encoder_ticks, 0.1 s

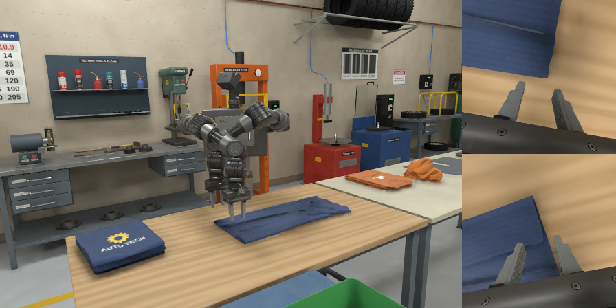R joints 97 -11 -128 57 -59 26 -42, 603 -5 102, -1 0 -100, 43 -90 0, 43. L joints 104 -20 -123 88 -52 14 45, 432 -95 101, 0 0 -100, 44 -90 0, 42. Torso joints 762. Base. Camera 1893 -16 621, -98 -1 -19, 0 100 -3
3153,1923,596,2701,1375,2347,1567,43,3230,1821,648,3050,1453,2211,2560,42,762,0,0,2048

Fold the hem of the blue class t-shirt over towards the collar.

3155,1928,599,2709,1376,2342,1569,43,3231,1819,649,3050,1452,2210,2562,42,762,10,0,2084
